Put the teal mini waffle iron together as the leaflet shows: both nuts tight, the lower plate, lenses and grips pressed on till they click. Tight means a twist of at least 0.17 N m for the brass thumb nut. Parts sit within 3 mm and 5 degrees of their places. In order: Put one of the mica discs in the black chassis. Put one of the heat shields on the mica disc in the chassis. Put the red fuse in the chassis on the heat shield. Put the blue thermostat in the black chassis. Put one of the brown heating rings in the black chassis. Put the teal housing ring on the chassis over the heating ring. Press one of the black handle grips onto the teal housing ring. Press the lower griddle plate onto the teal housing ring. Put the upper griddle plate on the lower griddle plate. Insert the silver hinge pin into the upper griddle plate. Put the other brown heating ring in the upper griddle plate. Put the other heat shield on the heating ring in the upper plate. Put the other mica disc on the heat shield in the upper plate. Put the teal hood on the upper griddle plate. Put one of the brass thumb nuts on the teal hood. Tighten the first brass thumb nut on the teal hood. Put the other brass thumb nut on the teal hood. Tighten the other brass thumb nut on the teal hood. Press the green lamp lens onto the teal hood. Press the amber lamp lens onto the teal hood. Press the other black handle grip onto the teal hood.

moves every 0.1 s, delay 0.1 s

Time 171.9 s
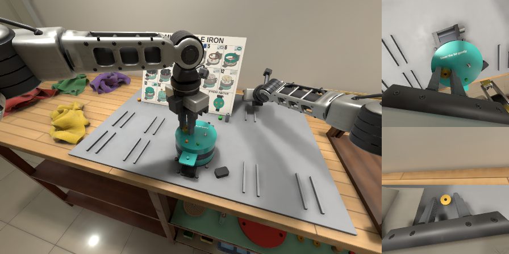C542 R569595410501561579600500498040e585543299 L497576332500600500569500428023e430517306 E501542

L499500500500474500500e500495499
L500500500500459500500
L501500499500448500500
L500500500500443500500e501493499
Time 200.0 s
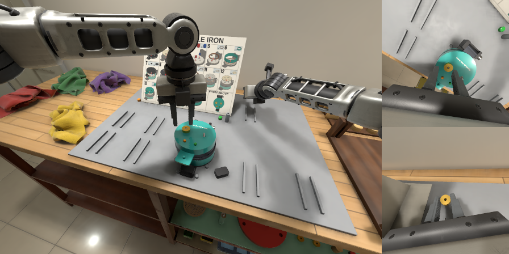C542 R565587401498563577600499504024e593538295 L493567332500600500599500512032e428512304 E501542

R473488451496490499500 L456488499e463496486
R472488449496489499500 L448494499e458499482
R472488448496488500500 L444497499e456501478
R472488448496488500500 L445501499e459505477
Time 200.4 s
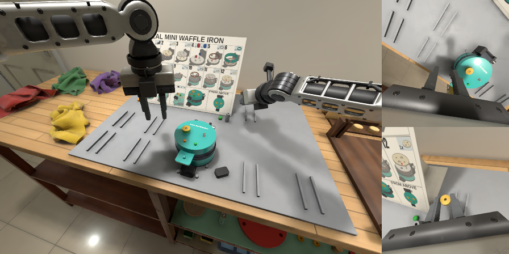C542 R552581377486567573598498521024e608532285 L470563332500600500599500512032e408510295 E501542

R471488448497487500500 L448503499e464506477
R469488449497485500500 L455504499
R468486449497483500500 L464504499
R468486449498482500500 L475504499
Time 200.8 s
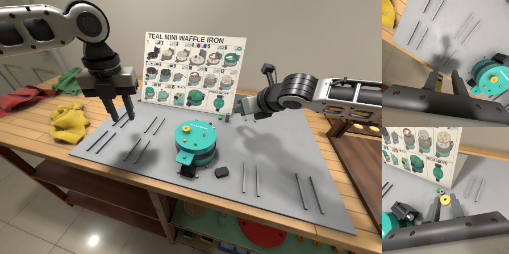C542 R539575355471570565591499541024e614529278 L451564331500600500599500512032e394513286 E501542

R468486451499481501500 L484503500
R468485455500479502500 L493501500
R467485459501478503500e503492494 L498501500
R467487467503478504500
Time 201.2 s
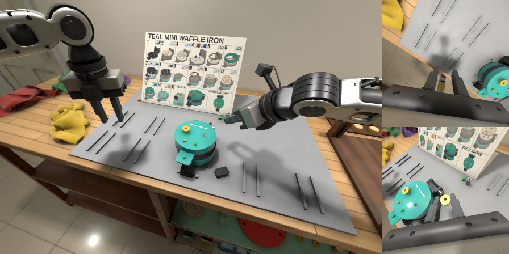C542 R527569338455569556578500563024e616527274 L447565331500600500599500512032e392515284 E501542

R469489475504479505500 L500500500
R475492483504482505500
R482496489504486504500
R489501495503491502500
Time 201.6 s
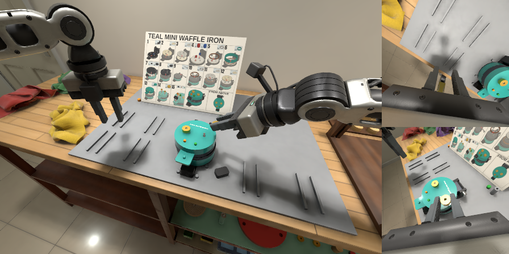C542 R515565327435562543555500584024e616526274 L446565331500600500599500512032e392515284 E501542

R495503498501496501500
R498503499
hold
R500500500
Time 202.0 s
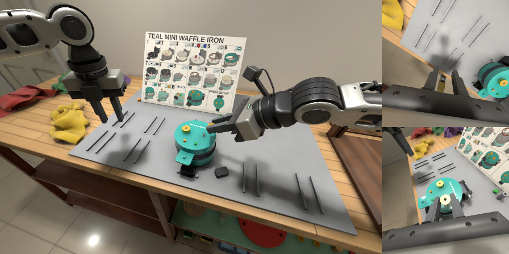C542 R513566326433561541552500585024e616527275 L447565331500600500599500512032e392515284 E501542

hold
R500500501
R496503502
R492506503
R490509504
R490511504
